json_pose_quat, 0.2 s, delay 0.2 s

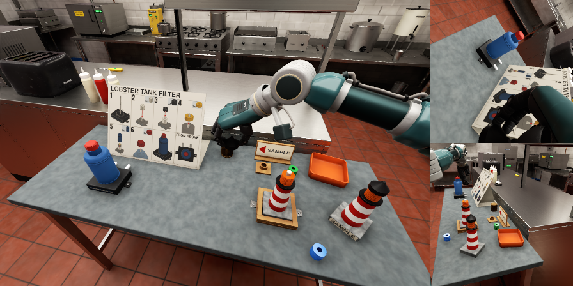R 542 -33 1070, 29 -1 -96, 10 100 2, 35, tips 16 21 124, 24 70 125, 6 71 126, -10 43 56, -22 42 51. Base. Camera 139 -1 1398, 77 3 -64, 3 -100 0
{"arm": {"position": [0.542, -0.033, 1.070], "rotation": [0.148, 0.049, 0.988, 0.003], "gripper": 0.035, "thumb": [0.016, 0.021, 0.124], "index": [0.024, 0.070, 0.125], "middle": [0.006, 0.071, 0.126], "ring": [-0.010, 0.043, 0.056], "little": [-0.022, 0.042, 0.051]}, "base": [0.000, 0.000, 0.000]}

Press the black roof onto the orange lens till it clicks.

{"arm": {"position": [0.511, -0.126, 1.067], "rotation": [0.144, 0.076, 0.987, -0.002], "gripper": 0.020, "thumb": [0.016, 0.035, 0.122], "index": [0.023, 0.065, 0.124], "middle": [0.006, 0.062, 0.123], "ring": [-0.011, 0.043, 0.056], "little": [-0.021, 0.041, 0.051]}}
